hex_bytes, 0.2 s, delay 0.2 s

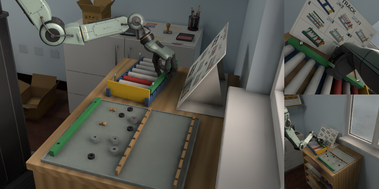R 122 605 1261, 6 100 -2, 92 -7 -39, 21, tips 19 37 148, 30 76 149, 8 77 150, -13 49 73. Base. Camera 668, 2 49 87, 100 -4 0

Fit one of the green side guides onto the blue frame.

800800800800800800C8F7FE7E9800800800800800800800800800810800800800
